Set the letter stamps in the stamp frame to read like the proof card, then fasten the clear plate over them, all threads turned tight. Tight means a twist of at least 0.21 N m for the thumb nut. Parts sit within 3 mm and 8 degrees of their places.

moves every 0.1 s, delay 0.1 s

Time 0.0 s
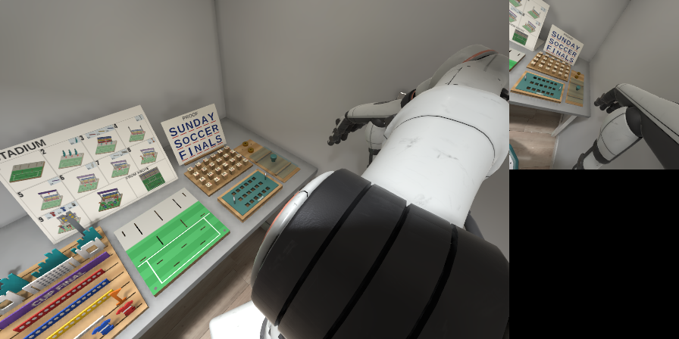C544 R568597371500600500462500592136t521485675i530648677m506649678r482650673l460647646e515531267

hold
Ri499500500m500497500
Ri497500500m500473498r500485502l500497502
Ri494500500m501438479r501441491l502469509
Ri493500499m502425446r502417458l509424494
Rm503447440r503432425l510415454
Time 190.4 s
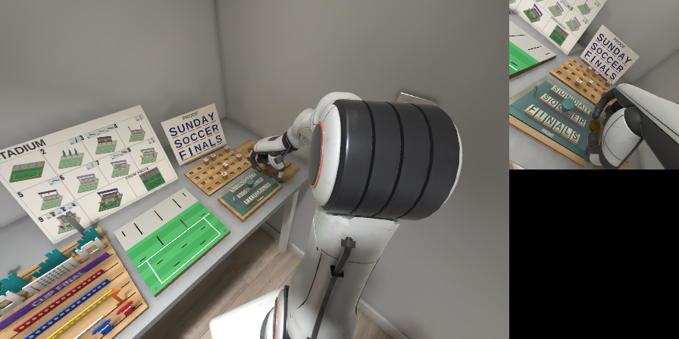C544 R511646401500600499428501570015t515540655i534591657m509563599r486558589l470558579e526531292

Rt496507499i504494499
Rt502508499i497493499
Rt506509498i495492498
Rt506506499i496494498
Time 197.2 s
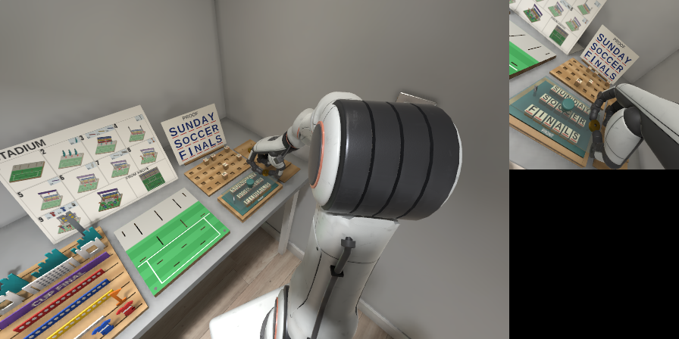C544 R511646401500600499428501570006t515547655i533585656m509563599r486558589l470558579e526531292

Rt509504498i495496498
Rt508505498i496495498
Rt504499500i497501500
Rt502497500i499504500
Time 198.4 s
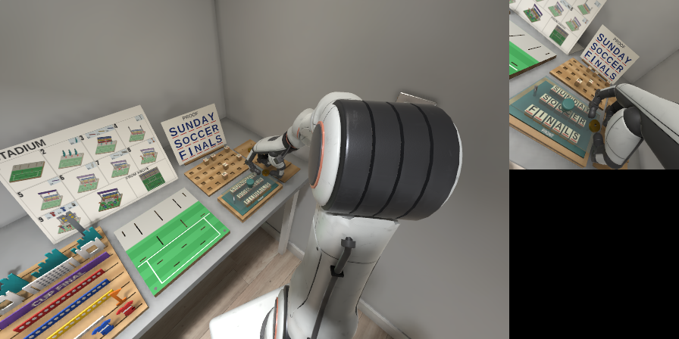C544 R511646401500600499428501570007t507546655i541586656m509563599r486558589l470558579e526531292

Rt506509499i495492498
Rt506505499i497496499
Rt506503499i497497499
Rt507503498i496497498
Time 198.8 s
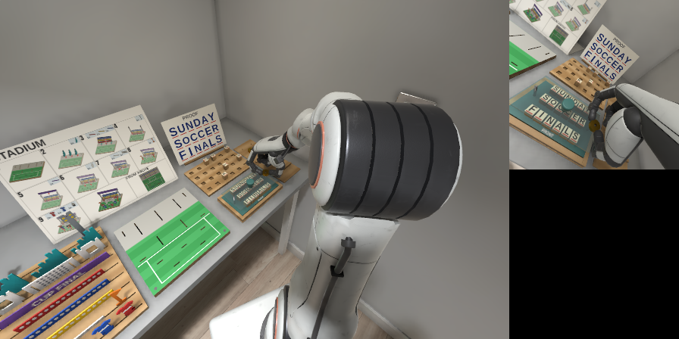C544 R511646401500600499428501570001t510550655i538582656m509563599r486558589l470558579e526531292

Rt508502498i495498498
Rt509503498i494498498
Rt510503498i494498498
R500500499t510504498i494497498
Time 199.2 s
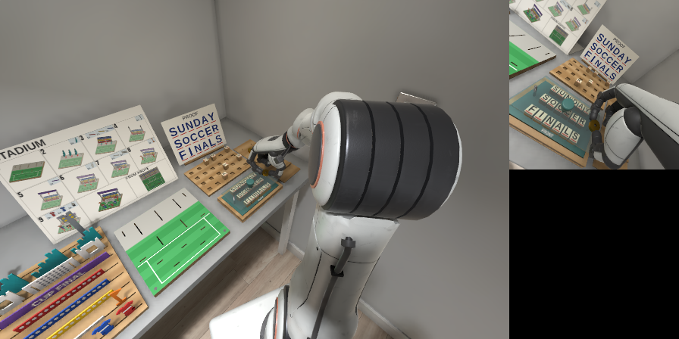C544 R511646401500600499428501570006t516546655i533585657m509563599r486558589l470558579e526531292

Rt509505498i495496498
Ri496495498
Rt503498500i498502500
Rt501495500i499505500
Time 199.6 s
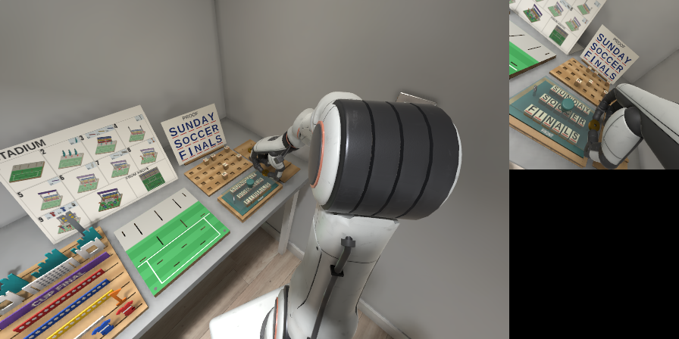C544 R511646401500600499428501570009t524544655i525587656m509563599r486558589l470558579e526531292

Rt499495500i501505500
Rt494497500i505503500
Rt488501500i511499500
Rt486505500i514495500
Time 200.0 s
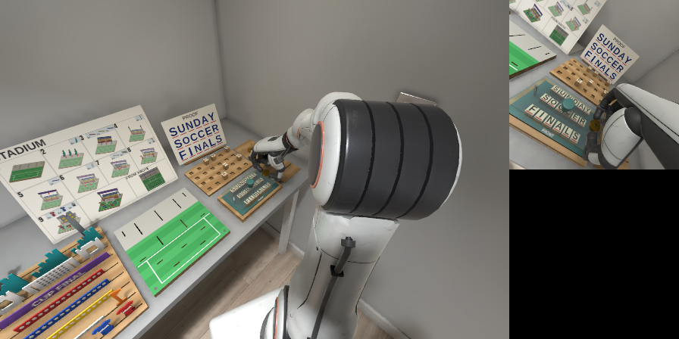C544 R511646401500600499428501570017t520539655i529592657m509563599r486558589l470558579e526531292

Rt489507500i511493500
Rt496507499i504493499
Rt502508498i498493498
Rt506509498i495492498
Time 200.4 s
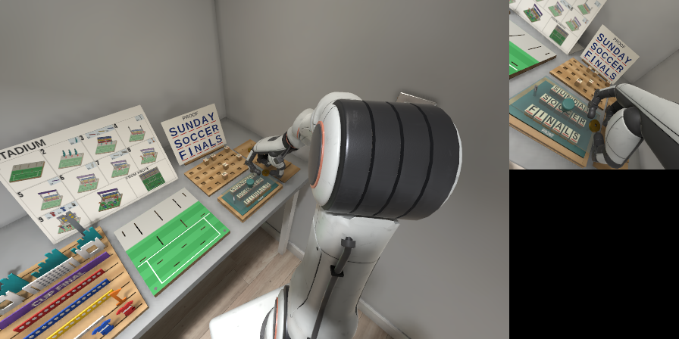C544 R511646401500600499428501570006t508546655i542585656m509563599r486558589l470558579e526531292

Rt506505499
Ri496497499
Rt506503499
Rt507503499i495498498
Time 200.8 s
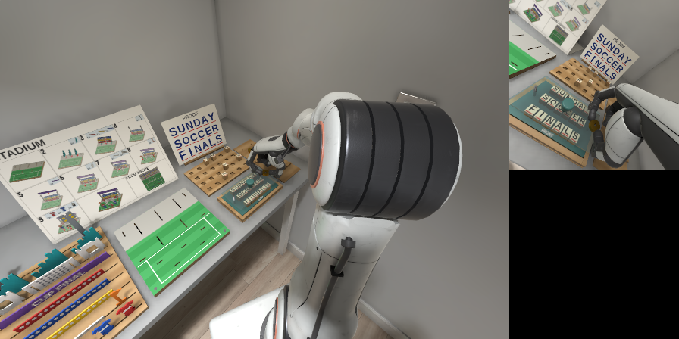C544 R511646401500600499428501570002t511549655i538582656m509563599r486558589l470558579e526531292

Rt509502498i495498498
Rt510503498i494498498
Rt510503497i494497497
Rt509505498i494496498
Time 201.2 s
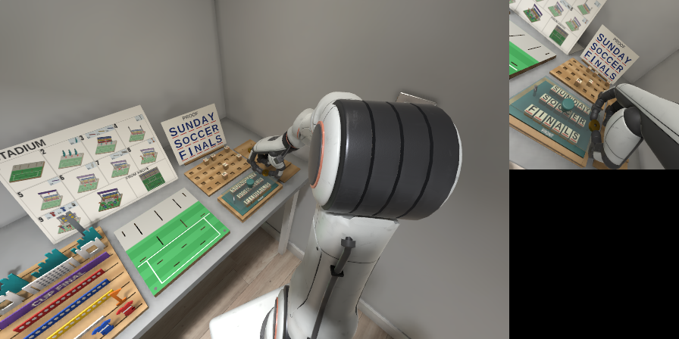C544 R511646401500600499428501570007t517546655i532586657m509563599r486558589l470558579e526531292

Rt508505498i496495498
Rt503499500i497501500
Rt502496500i499504500
Rt501495500i500506500
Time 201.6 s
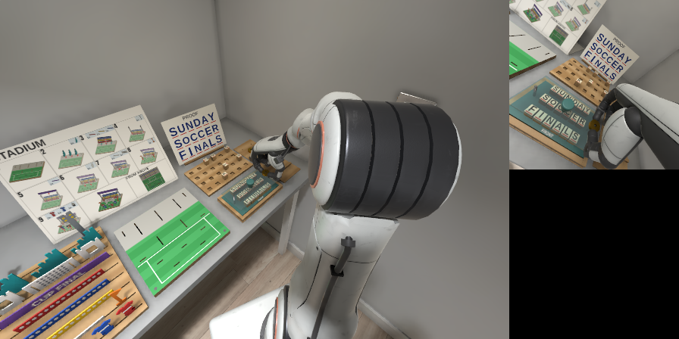C544 R511646401500600499428501570011t524543655i525588657m509563599r486558589l470558579e526531292

Rt497496500i503504500
Rt491500500i509500500
Rt485504500i513496500
Rt486506500i513494500
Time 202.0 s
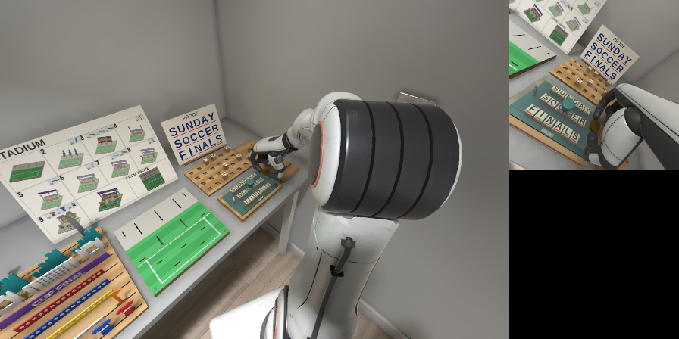C544 R511646401500600499428501570016t518540655i532592657m509563599r486558589l470558579e526531292

Rt493507499i507494499
Rt500507499i500493499
Rt505509498i495492498
Rt506508499i495492498
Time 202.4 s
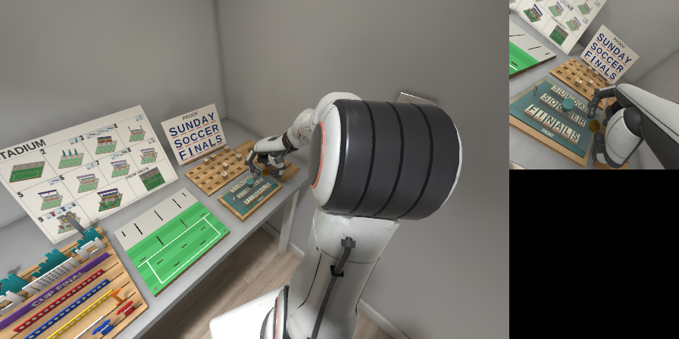C544 R511646401500600499428501570003t509549654i540583656m509563599r486558589l470558579e526531292

Rt506504499i497496498
Rt506503499i497497498
Rt507502498i495498498
Rt508502498i494498498
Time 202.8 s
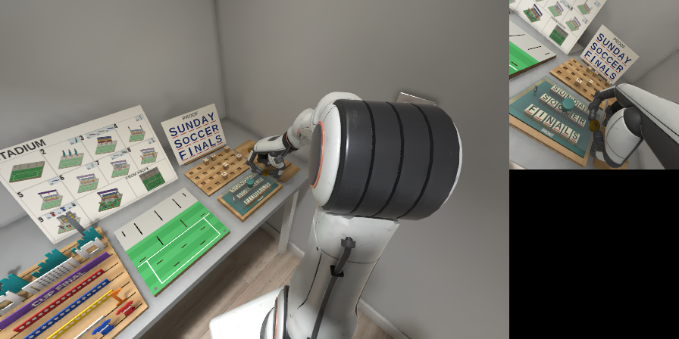C544 R511646401500600499428501570002t511549655i538582656m509563599r486558589l470558579e526531292

Rt509503498i494498498
Rt509503498i494497498
Rt509504498i494496498
Rt508505498i495496498
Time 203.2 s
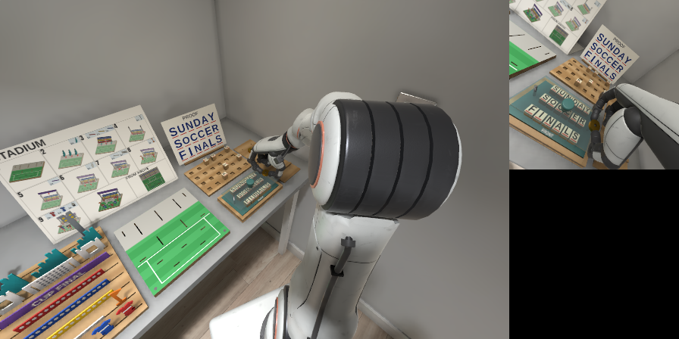C544 R511646401500600499428501570007t517546655i531586656m509563599r486558589l470558579e526531292

Rt507506498
Rt503497500i499503500
Rt501495500i500506500
Rt499495500i502505500
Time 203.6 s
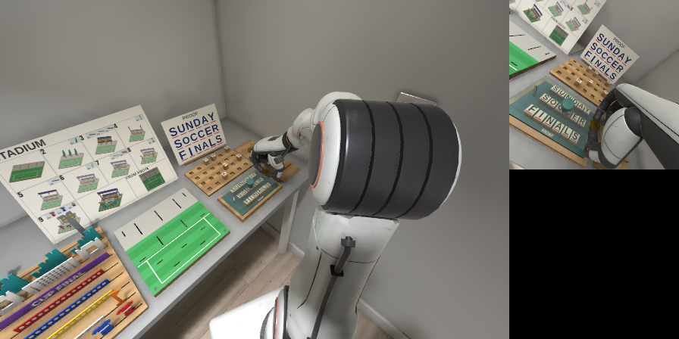C544 R511646401500600499428501570012t524543655i525589656m509563599r486558589l470558579e526531292

Rt493498500i506502500
Rt488502500i512497500
Rt485506500i513494500
Rt490507500i509494500
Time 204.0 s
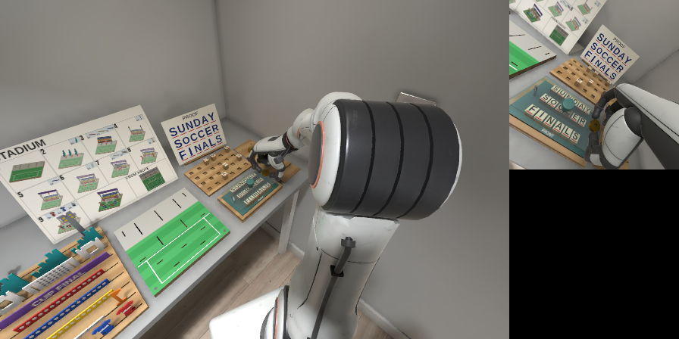C544 R511646401500600499428501570014t514541655i536590657m509563599r486558589l470558579e526531292

Rt497507499i502494499
Rt503508499i497493499
Rt505508498i495492498
Rt506505499
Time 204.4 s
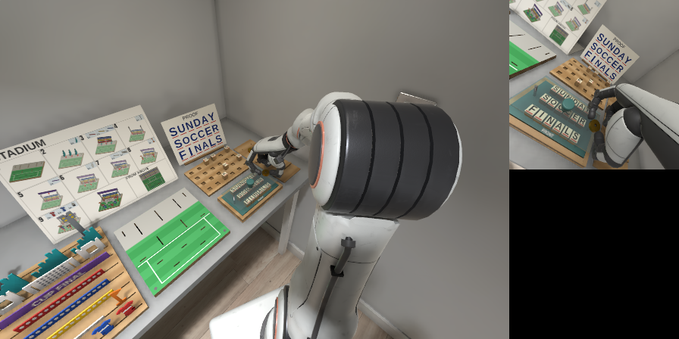C544 R511646401500600499428501570001t509550654i539582656m509563599r486558589l470558579e526531292

Ri497496498
Rt507503499i496497498
Rt508502498i495498498
Rt509502498i494498498
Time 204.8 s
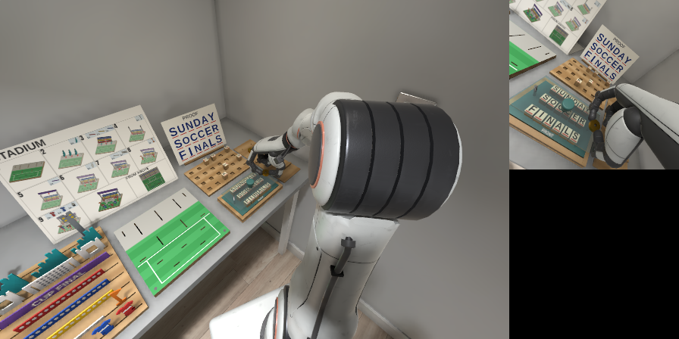C544 R511646401500600499428501570003t512549655i536583656m509563599r486558589l470558579e526531292

Rt510503498i494497498
Rt510504498i494497498
Rt509505498i495496498
Rt507505497i496495497
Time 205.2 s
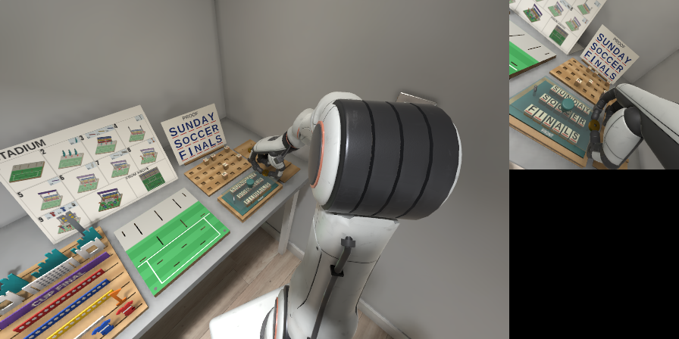C544 R511646401500600499428501570009t520545655i529587657m509563599r486558589l470558579e526531292

Rt503498500i498502500
Rt501495500i499505500
Rt500495500i500505500
Rt496497500i505503500
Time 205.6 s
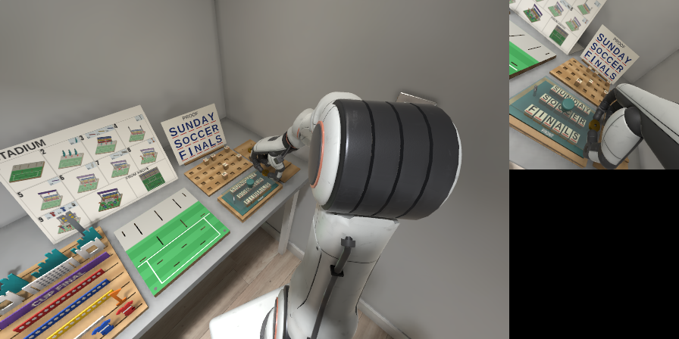C544 R511646401500600499428501570014t524541655i525590657m509563599r486558589l470558579e526531292

Rt490501500i510499500
Rt486505500i514495500
Rt487506500i512494500
Rt494506499i505494499
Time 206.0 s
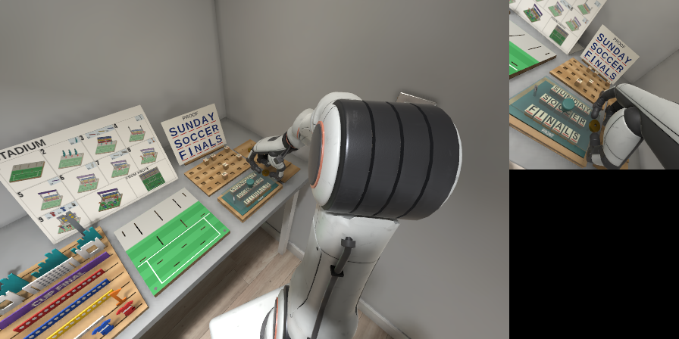C544 R511646401500600499428501570012t511543655i538589657m509563599r486558589l470558579e526531292

Rt501507499i498493499
Rt505509499i495492498
Rt506506499
Rt506504499i497496498
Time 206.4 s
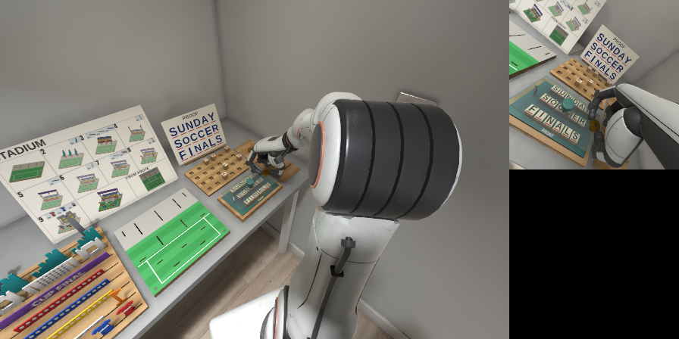C544 R511646401500600499428501570001t510550655i539581656m509563599r486558589l470558579e526531292

Ri496497498
Rt507503498i495498498
Rt508502498i494498498
Rt510503498i494498498
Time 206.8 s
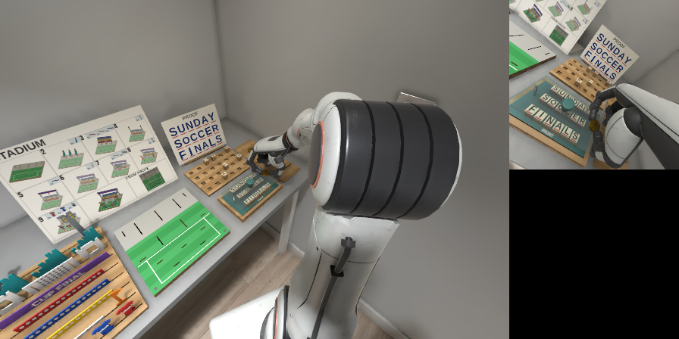C544 R511646401500600499428501570004t513548655i535584656m509563599r486558589l470558579e526531292

Rt510503498i494497498
Rt509504498i495496498
R500500499t508505498i496495498
Rt504499500i497501500
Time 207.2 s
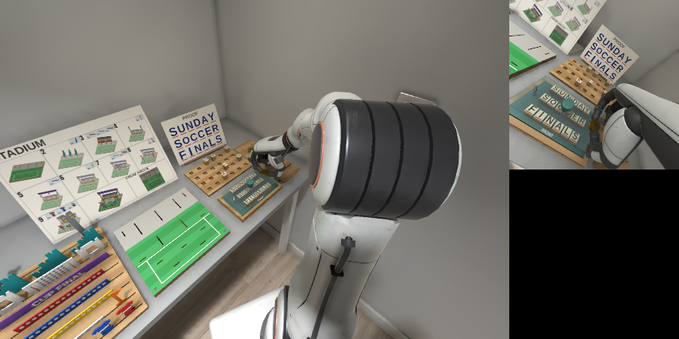C544 R511646401500600499428501570009t520545655i528587657m509563599r486558589l470558579e526531292

Rt502497500i498504500
Rt501495500i500506500
Rt498496500i503504500
Rt492499500i508501500
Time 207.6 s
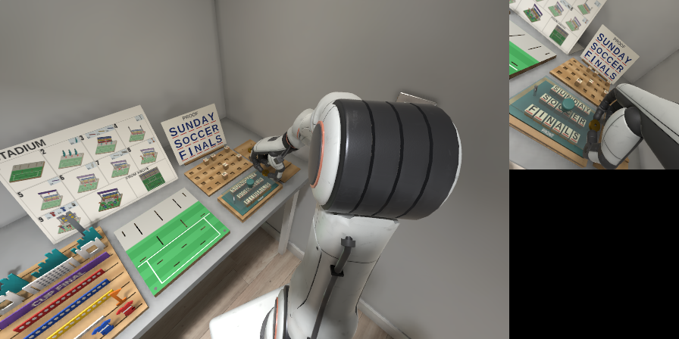C544 R511646401500600499428501570016t524540655i526592657m509563599r486558589l470558579e526531292

Rt486503500i512496500
Rt486506500i513494500
Rt491507499i508494499
Rt499507499i501493499
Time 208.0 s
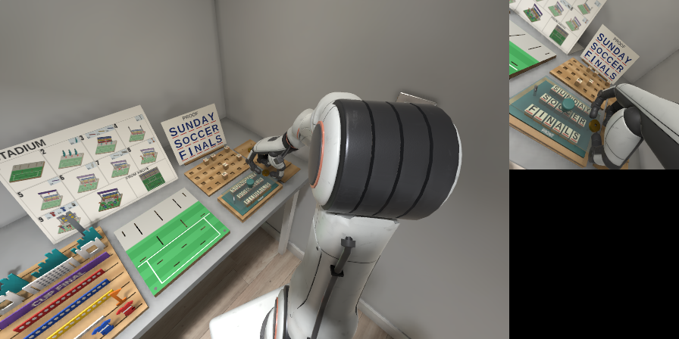C544 R511646401500600499428501570012t510543655i539589657m509563599r486558589l470558579e526531292

Rt504508499i496492498
Rt506508499i495492498
Rt506505499i497496498
Rt506503499i497497499
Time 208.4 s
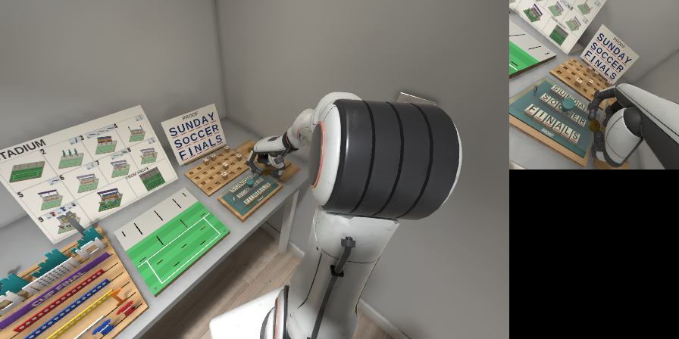C544 R511646401500600499428501570001t510550655i539581656m509563599r486558589l470558579e526531292

Rt507503498i496498498
Rt508502498i494498498
Rt509502498i494498498
Rt510503498i494497498
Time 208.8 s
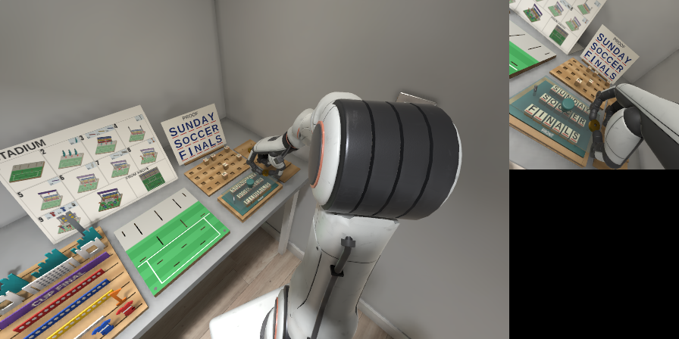C544 R511646401500600499428501570005t514547655i534584656m509563599r486558589l470558579e526531292

Rt509504498i494497498
Rt509505498i495496498
Ri497495498
Rt503498500i498502500
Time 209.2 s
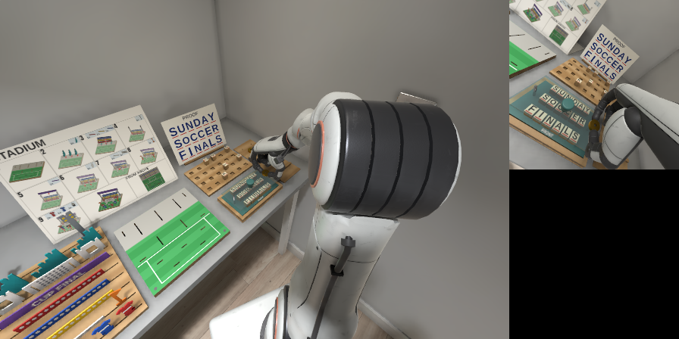C544 R511646401500600499428501570009t523544655i527587656m509563599r486558589l470558579e526531292

Rt501495500i499505500
Rt499495500i500505500
Rt494497500i505503500
Rt488501500i511499500
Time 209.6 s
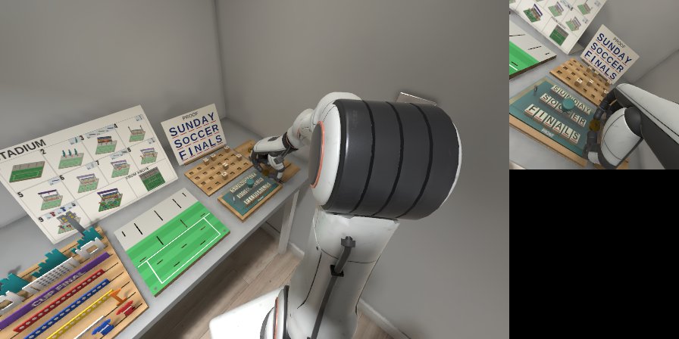C544 R511646401500600499428501570015t524540655i525591657m509563599r486558589l470558579e526531292

Rt485505500i514495500
Rt489507500i511493500
Rt496507499i504493499
Rt503508499i498493499
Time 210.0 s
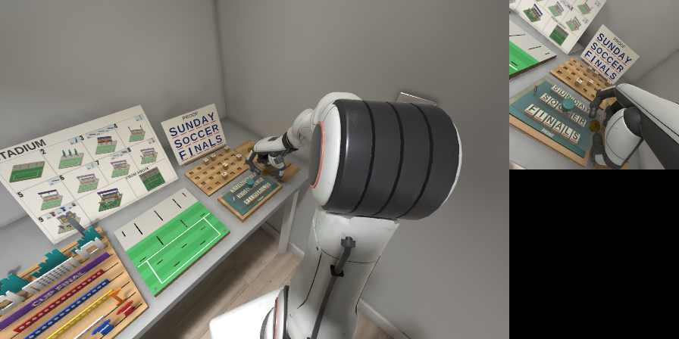C544 R511646401500600499428501570008t507545655i541586657m509563599r486558589l470558579e526531292

Rt506509498i495492498
Rt506505499
Ri496497498
Rt506503499i496497498
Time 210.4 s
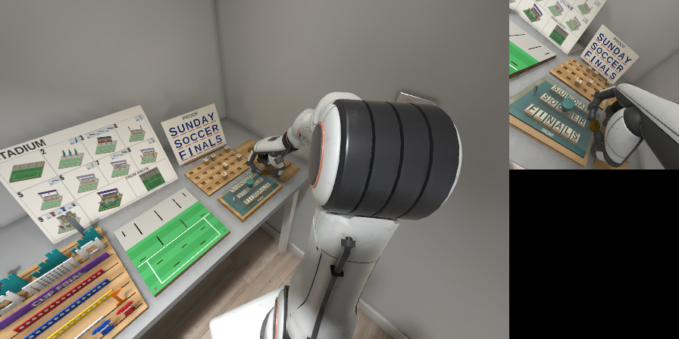C544 R511646401500600499428501570001t510550655i539581656m509563599r486558589l470558579e526531292

Rt507503499i495498498
Rt509502498i495498498
Rt510503498i494498498
Rt510503497i494497497
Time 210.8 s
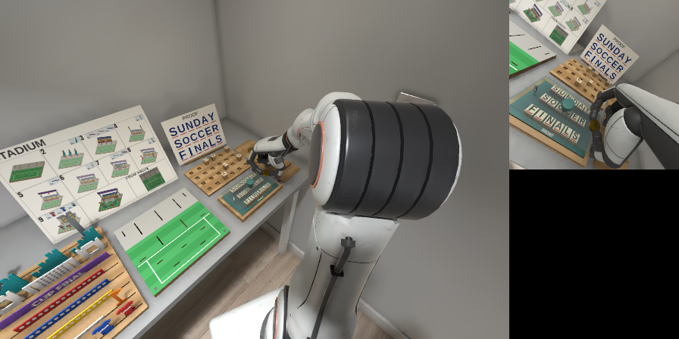C544 R511646401500600499428501570006t515547655i534585657m509563599r486558589l470558579e526531292

Rt509504497i494496497
Rt508505498
Rt503499500i497501500
Rt501496500i499504500
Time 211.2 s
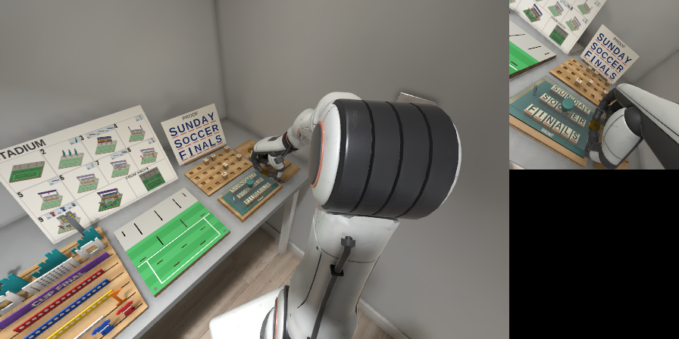C544 R511646401500600499428501570009t524544655i526587656m509563599r486558589l470558579e526531292

Rt500495500i500505500
Rt497496500i504504500
Rt491500500i509500500
Rt486504500i513496500
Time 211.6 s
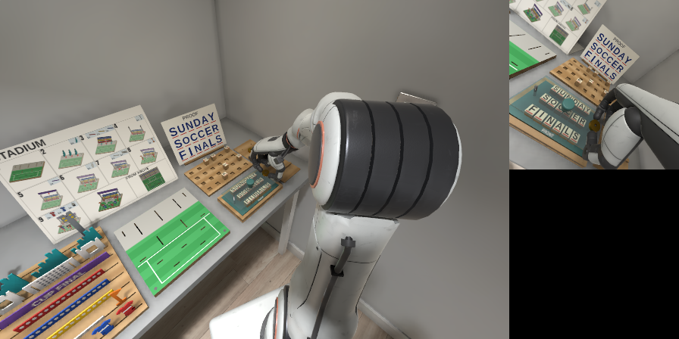C544 R511646401500600499428501570017t522539655i528592656m509563599r486558589l470558579e526531292

Rt486506500i512494500
Rt493507500i507494500
Rt500507499i500493499
Rt505509498i496492498
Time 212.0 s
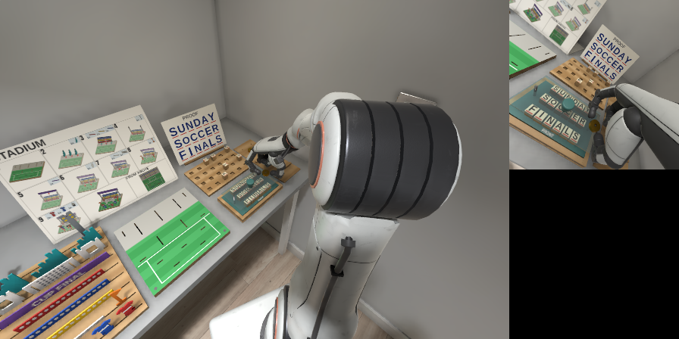C544 R511646401500600499428501570008t507545655i542586656m509563599r486558589l470558579e526531292

Rt506508498i495493498
Rt505504499
Rt506503499i496497498
Rt507502499i495498498
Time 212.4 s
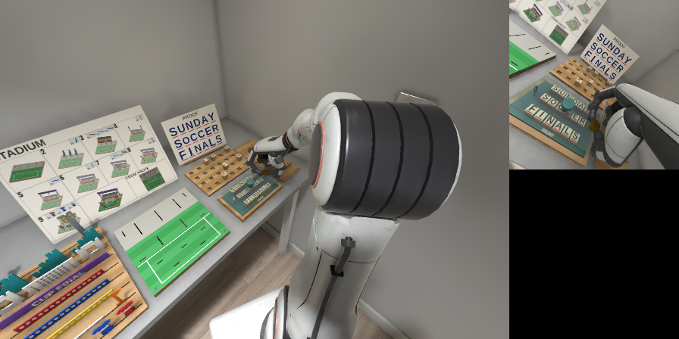C544 R511646401500600499428501570001t510550654i539581656m509563599r486558589l470558579e526531292

Rt508502498i494498498
Rt509503498i494498498
Rt509503498i494497498
Rt510504498i495496498
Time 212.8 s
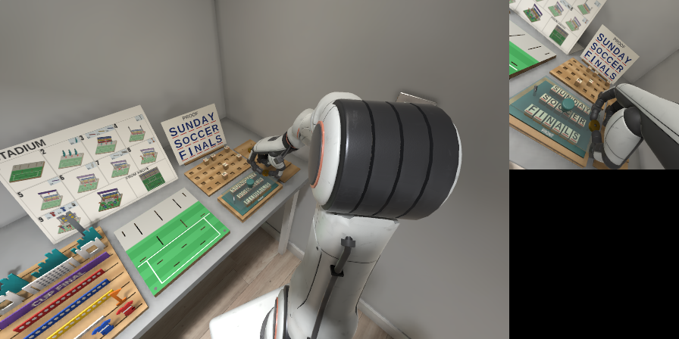C544 R511646401500600499428501570007t516546655i532585657m509563599r486558589l470558579e526531292

Ri496496498
Rt506506498i497495498
Rt502497500i498503500
Rt501495500i499506500
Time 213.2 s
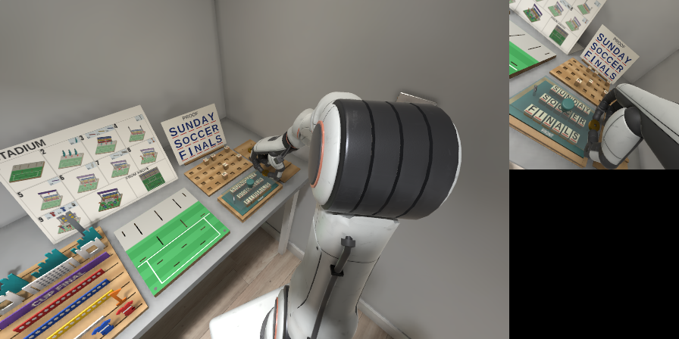C544 R511646401500600499428501570009t523544655i525587657m509563599r486558589l470558579e526531292

Rt499495500i502505500
Rt494498500i507502500
Rt488502500i512497500
Rt485506500i513494500
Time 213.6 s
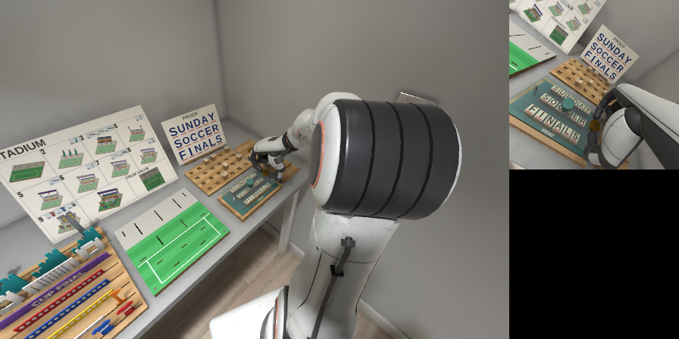C544 R511646401500600499428501570017t520540655i530592657m509563599r486558589l470558579e526531292

Rt490507500i509494500
Rt497507499i502494499
Rt503508498i497493498
Rt505508498i495492497
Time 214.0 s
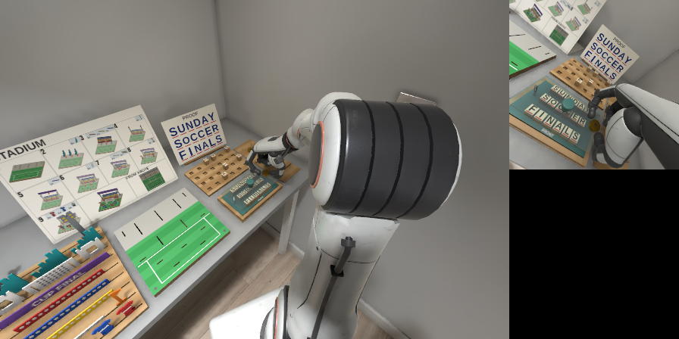C544 R511646401500600499428501570004t508548654i541584656m509563599r486558589l470558579e526531292

Rt506505499i497495498
Ri497496499
Rt507503499i496497499
Rt508502498i495498498
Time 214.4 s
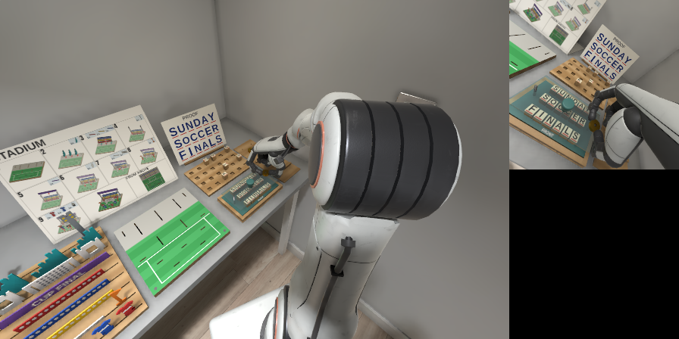C544 R511646401500600499428501570001t510550654i538582656m509563599r486558589l470558579e526531292

Rt509502498i494498498
Rt510503498i494497498
R500500499t510504498i494497498
Rt509505498i495496498
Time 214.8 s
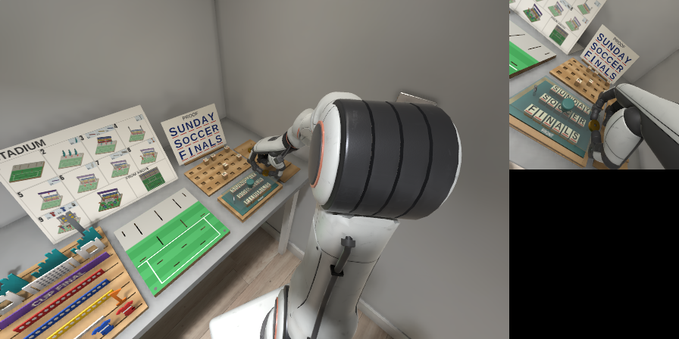C544 R511646401500600499428501570007t518546655i531586657m509563599r486558589l470558579e526531292

Rt507505498i496495498
Rt503498500i497502500
Rt502495500i499505500
Rt500495500i500505500
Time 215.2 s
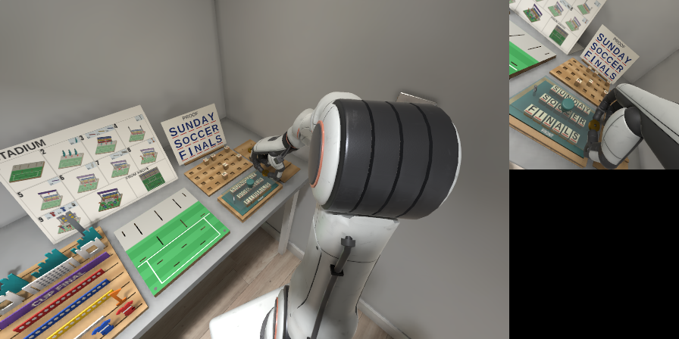C544 R511646401500600499428501570011t524543655i525588657m509563599r486558589l470558579e526531292

Rt496497500i505503500
Rt489501500i510499500
Rt486505500i514496500
Rt487506500i512494500
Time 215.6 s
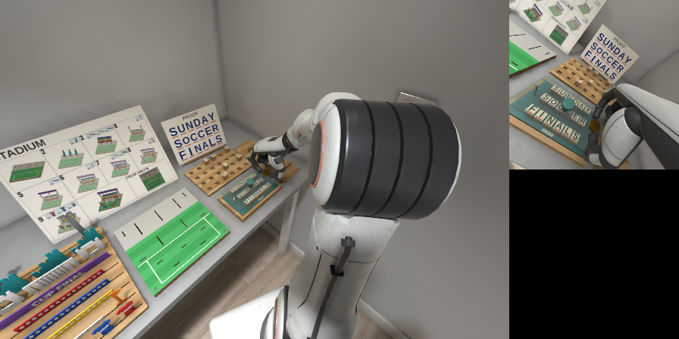C544 R511646401500600499428501570015t516540655i533591657m509563599r486558589l470558579e526531292

Rt494507499i505494499
Rt501507499i498493499
Rt506509498i495492498
Rt507506499i496493498
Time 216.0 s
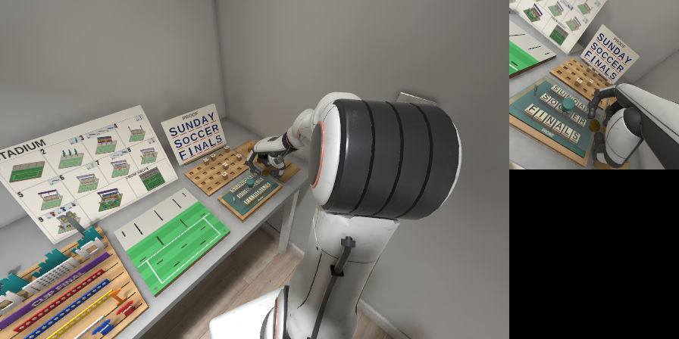C544 R511646401500600499428501570002t509549654i540583656m509563599r486558589l470558579e527531292

Ri497496498
Rt506503499i496497498
Rt507502498i495498498
Rt508502498i494498498
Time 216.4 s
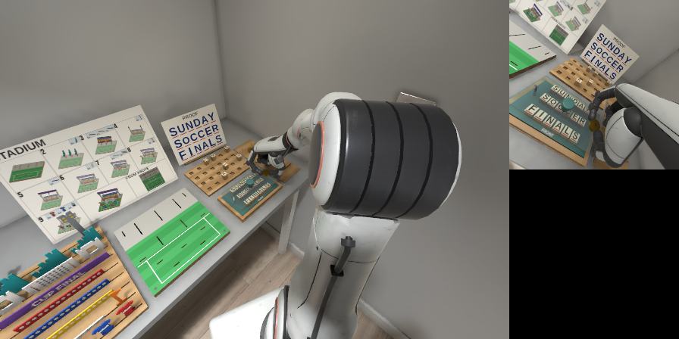C544 R511646401500600499428501570003t512549655i537583656m509563599r486558589l470558579e526531292

Rt509503498i494497498
Rt510503498i494497498
Rt510504498i495496498
Ri496496498
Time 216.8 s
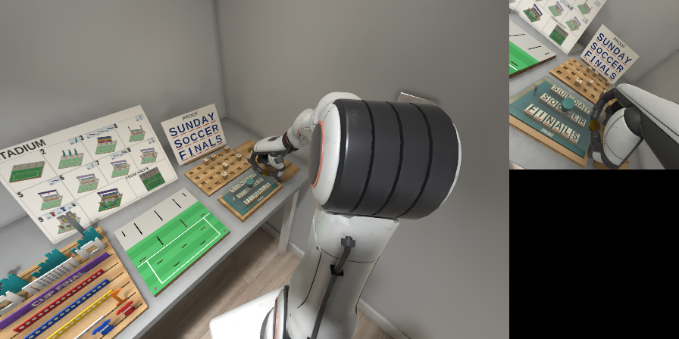C544 R511646401500600499428501570008t518545655i530586657m509563599r486558589l470558579e527531292

Rt504499500i497501500
Rt502497500i499504500
Rt501495500i500505500
Rt497496500i502504500
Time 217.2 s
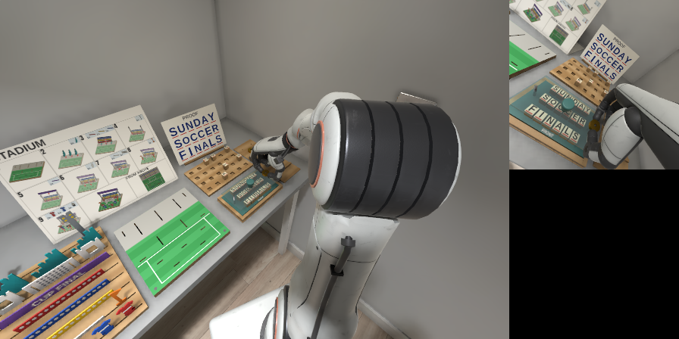C544 R511646401500600499428501570013t524542655i526590657m509563599r486558589l470558579e526531292

Rt491499500i507501500
Rt486503500i512497500
Rt486506500i513494500
Rt492507500i508494500
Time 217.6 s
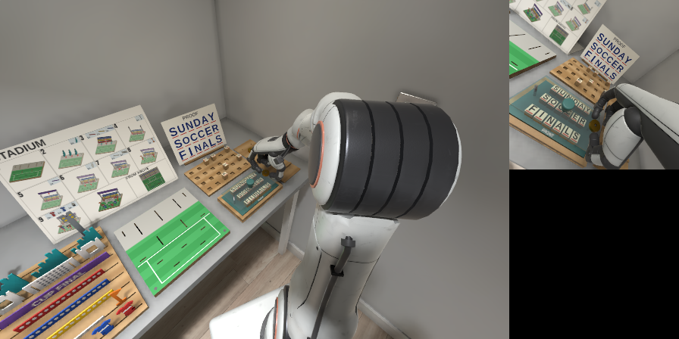C544 R511646401500600499428501570014t512542655i536590657m509563599r486558589l470558579e526531292

Rt499507499i501493499
Rt504508499i496492498
Rt506508498i495492497
Rt506505499i497496498
